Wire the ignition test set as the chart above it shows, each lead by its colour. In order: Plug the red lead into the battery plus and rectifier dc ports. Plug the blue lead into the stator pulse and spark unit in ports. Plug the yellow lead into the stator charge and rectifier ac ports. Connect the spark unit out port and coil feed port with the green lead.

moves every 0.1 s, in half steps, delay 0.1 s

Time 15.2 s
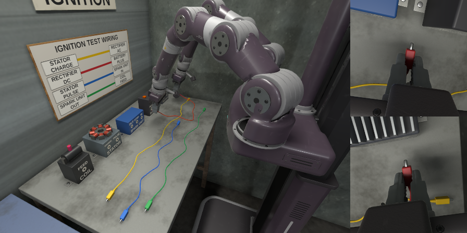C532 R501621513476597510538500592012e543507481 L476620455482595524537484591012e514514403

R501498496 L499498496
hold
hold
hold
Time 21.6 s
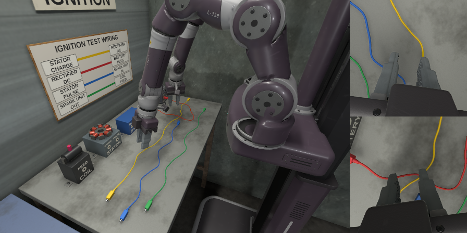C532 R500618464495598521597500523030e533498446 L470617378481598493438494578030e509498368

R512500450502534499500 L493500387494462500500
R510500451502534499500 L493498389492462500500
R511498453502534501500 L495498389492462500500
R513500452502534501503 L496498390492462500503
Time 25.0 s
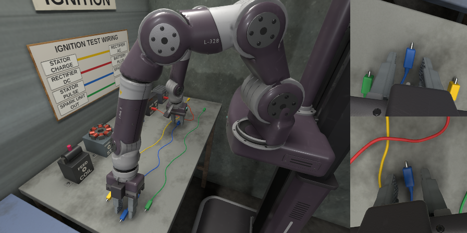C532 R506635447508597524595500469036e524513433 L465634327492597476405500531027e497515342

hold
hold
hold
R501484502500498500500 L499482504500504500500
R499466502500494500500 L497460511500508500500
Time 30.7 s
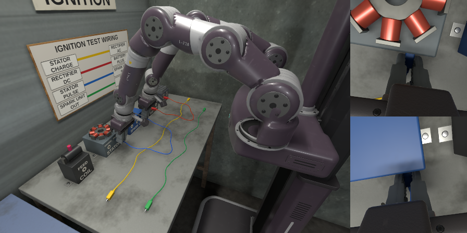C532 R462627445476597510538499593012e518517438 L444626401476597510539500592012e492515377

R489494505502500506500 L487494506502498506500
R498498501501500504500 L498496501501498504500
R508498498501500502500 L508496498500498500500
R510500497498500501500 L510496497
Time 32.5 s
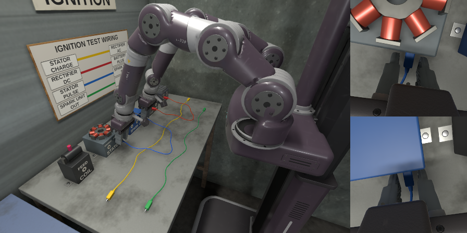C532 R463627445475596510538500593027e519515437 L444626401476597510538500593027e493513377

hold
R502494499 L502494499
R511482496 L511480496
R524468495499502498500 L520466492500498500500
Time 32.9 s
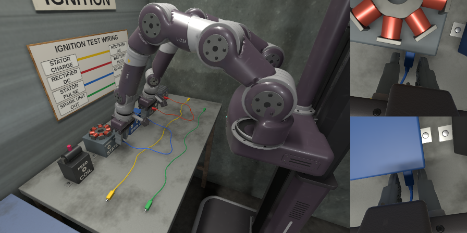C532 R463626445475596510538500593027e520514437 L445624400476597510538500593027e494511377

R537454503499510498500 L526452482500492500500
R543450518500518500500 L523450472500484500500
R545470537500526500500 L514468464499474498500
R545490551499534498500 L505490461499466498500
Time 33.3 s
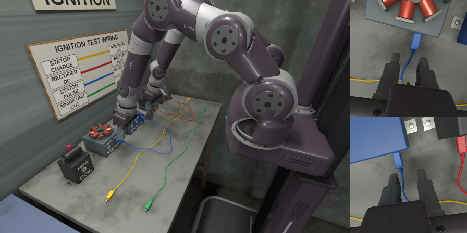C532 R471617448477597512549500587027e525504439 L449616395475597507527500596027e498503374

R542500556499536498500 L500500460499462498500
R544500555499536498500 L502500460499462498500
R546498555499538498500 L506498458498464501500
R546498555502538499500 L506498458498464501500
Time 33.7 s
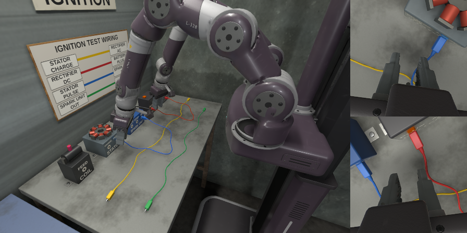C532 R479618459481597516568500574027e527503443 L449616387475597501503499600027e498502371

R546498555502536499500 L504498459500464500500
R544498555500536500500 L502498460500464500500
R544498555500536500500 L504498459500462500500
R546500553499536498503 L504498459500462500503
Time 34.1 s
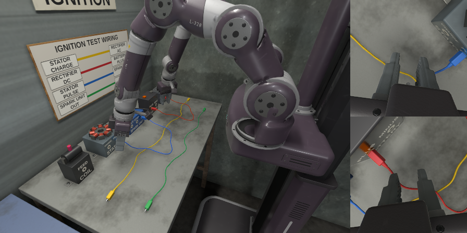C532 R489617473487597521587500549027e531501451 L449616377476597494472499596027e499502367

R546498553502538499500 L504500459498464501500
R546498553502538499500 L504498459498464501500
R544498555502536499500 L504498459500464500500
R544498555500536500500 L505500461500464500500
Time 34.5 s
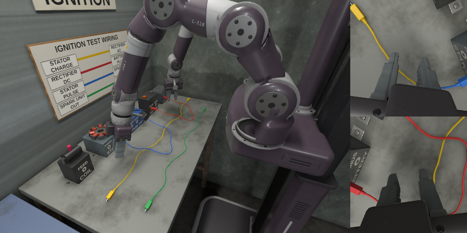C532 R499617485494597524597500524030e534500458 L450616368479597488448499585030e499502364

R544498554500536500500 L505498461498464501500
R546498553502536499503 L506498458498464501503
R546498553502536499500 L506498458500464500500
R544498554502536499505 L504498459500462500500
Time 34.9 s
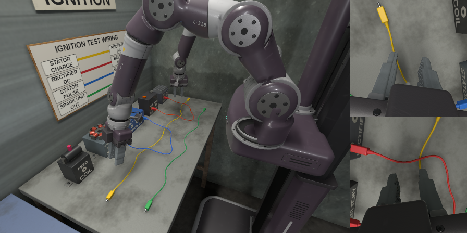C532 R508617496501597525600500497033e538501465 L451616360483597482427499568033e498503360

R543498552502536499500 L505500461498462501500
R543498552502536499500 L507500460498464501503
R542498550502534499500 L505498463498466501500
R539498545502532499500 L504498465500470500500
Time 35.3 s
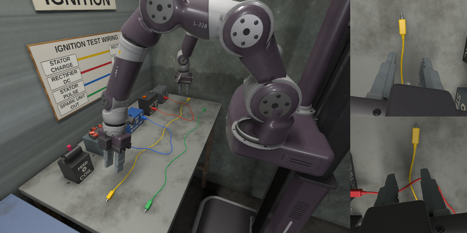C532 R517618508508597524596500470035e542502472 L451616352488597477411500545036e497504357

R529498533502524499500 L504500474500478500500
R519498521502516499500 L503498482500484500500
R511498509 L501498491
R503498503500502500500
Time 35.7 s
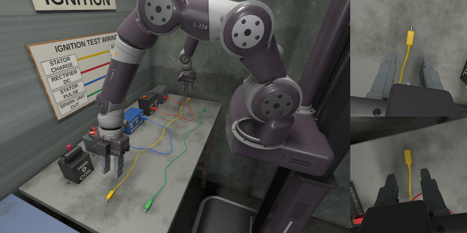C532 R521618513511597524591500458035e544503475 L452616348491597476406500534036e496504355

hold
hold
R501498498
hold
R502506501 L501506496
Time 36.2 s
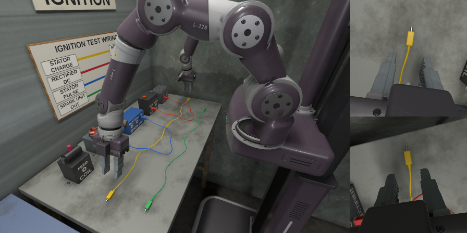C532 R521618513511597524591500458035e544503475 L452617348491597476406500534036e496504355

R504518507 L500518492498498501500
R508536512500502500500 L495536485498496501500
R510552518500504500500 L491552478500494500500
R507556517 L492554480500494500500
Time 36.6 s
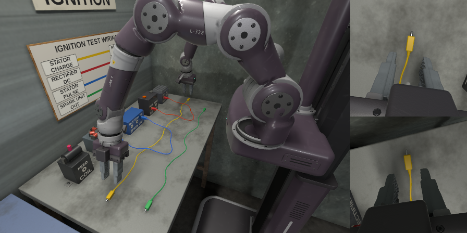C532 R522625516512597523590500457035e542509479 L450624345492597475405500532036e493510354

R505548509 L496548487
R506536505 L500538492
R504528501 L503530495501500502500
R502518499 L502518499
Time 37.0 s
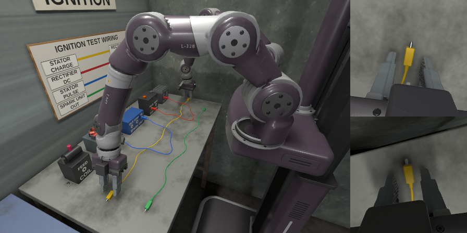C532 R523634517512597523590500456035e541516482 L449633343492597475405500530036e489518353

hold
hold
R501498498501502502465 L502498499500500500464
R501498498
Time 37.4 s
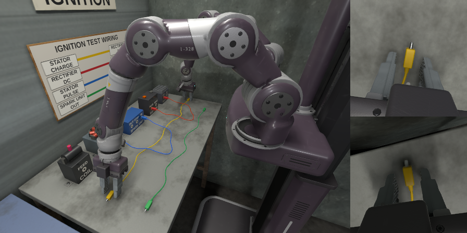C532 R523635517511597523590500456034e541517482 L450634343492597475405500530036e489519353

R502498499500500500500
hold
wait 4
R499496498
hold
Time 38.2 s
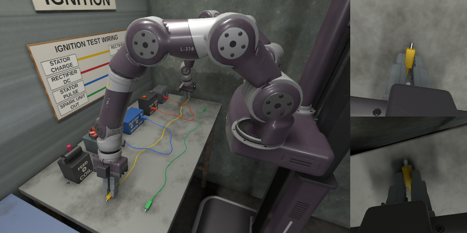C532 R523635517511597523590500456012e541517482 L450634343492597475405500530012e489519353

hold
R502496499 L502496499
R500486500500494500500 L501482502500504500500
R498472501500488500500 L499462504500508500500
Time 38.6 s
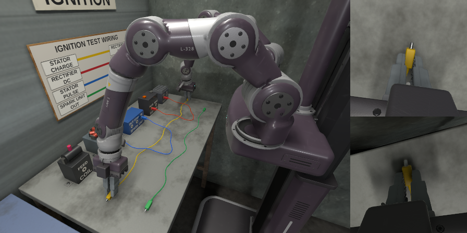C532 R523635517511597523590500456012e541517482 L450634343492597475405500530012e489519353

R496456501500480500500 L500436508500516500500
R495448504500472500500 L500416513500524500500
R495454504500466500500 L499420517502530499500
R492466502500464500500 L498438521502534499500
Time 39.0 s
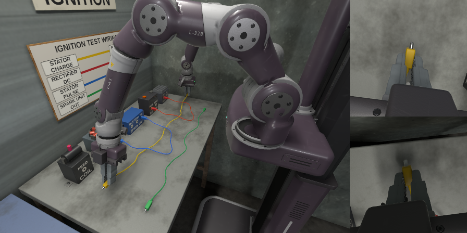C532 R521625518506597525597500476012e544508480 L449618346488597477411500546012e495505354

R490478503500464500500 L499466523501538498500
R492488502500464500500 L501488523503538497500
R494492502500464500500 L500498521503536497500
R494492502500466500500 L502500520502536499500
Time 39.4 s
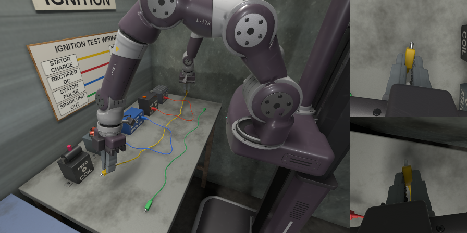C532 R519621519499597526600500503012e545505479 L449614351484597483427500569012e498501355

R495494504500466500500 L504502520502538499500
R496496501500464500500 L505502522503538497500
R494494502501464502500 L503502522503538497500
R494494502500464500500 L502502520502536499500
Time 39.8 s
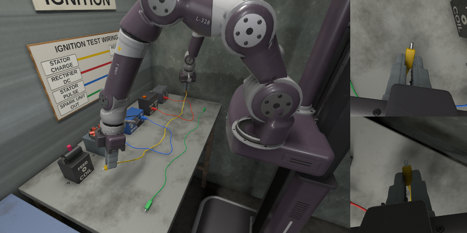C532 R518621520492597525596500529012e547504481 L449614356481598489450500586012e498500355

R494494502500464500500 L502504520502536499500
R494494502500464500500 L502502520500538500500
R494494502500464500500 L504502520500538500500
R494494500500464500500 L505502522500536500500
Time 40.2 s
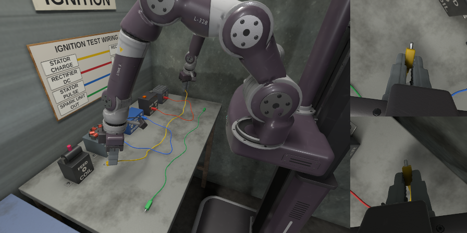C532 R516620520486597522585500553012e548503482 L449615360479598494475500597012e497500356

R494494500500462500500 L503502522501536502500
R496494499500462500500 L502502520501538502500
R496494501500462500500 L504502520501538502500
R494492502501464502500 L502502520501538504500
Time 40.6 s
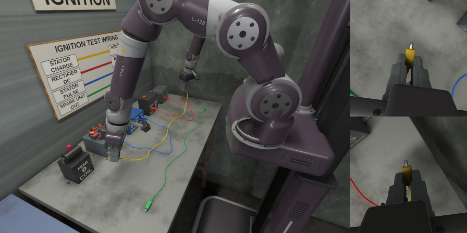C532 R514619521481597517567500574012e549502484 L449616365477597500503500600012e497499358

R496492499500464500500 L503502522501538504500
R494494500502464499500 L503502522501536504500
R483500505500466500500 L491506526501534502500
R470506511500470500500 L479512527502532501500
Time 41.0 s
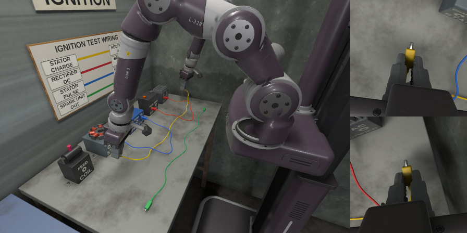C532 R512618521477597512546500589012e550504485 L449617370476597507529500596012e495500359

R466510512500480500500 L470514524502520501500
R468510512 L469512516501508502500
R483506505 L481506508
R496500501
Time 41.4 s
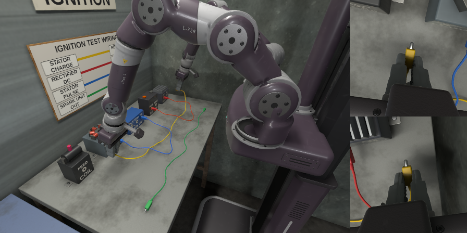C532 R506621524477597510538500592012e547508487 L443620374476597510538500593012e493505360

L501496498
hold
hold
hold
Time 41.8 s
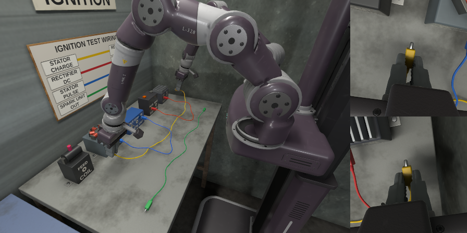C532 R506621524476597510538500592012e547508487 L443620374476597510538500593012e493505360

L499500498
hold
hold
hold
R494504487 L504506511
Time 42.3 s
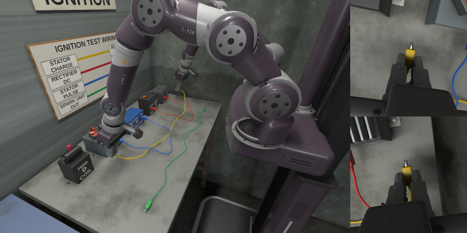C532 R506621524476597510538500592012e547508487 L443620374476597510538500593012e492505360

R484510476 L506512525500502500500
R477518465 L507518538
R473520460 L507520544
R473518466 L503518543
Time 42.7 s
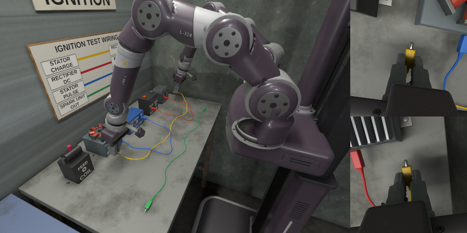C532 R501624517476597510538500592012e543510484 L444624381476597510538500592012e492508365

R474512477 L496512535
R475506493 L488506522
R478500503 L483502514
R485498505 L485500507
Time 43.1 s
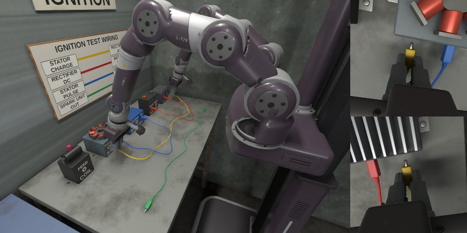C532 R495626515476597510538500592012e540513482 L441626387476597510538500592012e491512369

R485496507 L485498505
R487498506501500504500 L485496505501500504500
R481496508504498505500 L479496506
R476496510504500505500 L471496509504500507500
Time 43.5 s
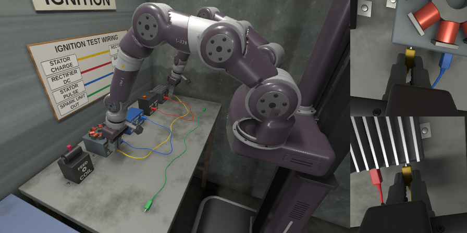C532 R494626516476597509538501592012e539514483 L440626388477597509538500592012e490513369

R468494512504500507500 L466496511505500509500
R463492516 L462496512504500511500
R459490517505498511500 L457496515504500511500
R459490517
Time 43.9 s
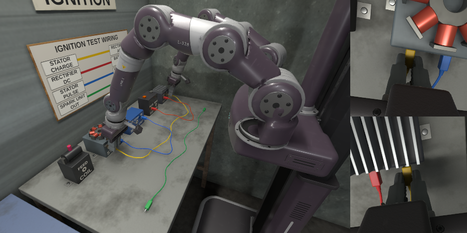C532 R493627516476597509538501592012e538517483 L440626388476597510539500592012e489514369

hold
hold
R457488517508500512500 L459494515506498513500
R451488519 L453494517
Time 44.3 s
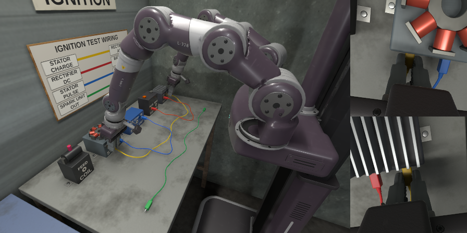C532 R493627516475596510538500592012e538517483 L439626389476596510539500592012e489515369

hold
R457488515
R457488515506500513500
hold
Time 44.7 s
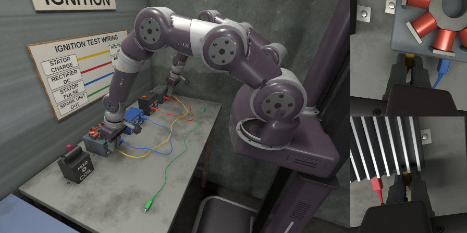C532 R492627517475596510538500592012e537518483 L439626389476596510539500592012e489515369

hold
R470490511505500509500 L466496511504500511500
R483492505504500505500 L478496505502500508500
R496496499502500501500 L494498500501500504500
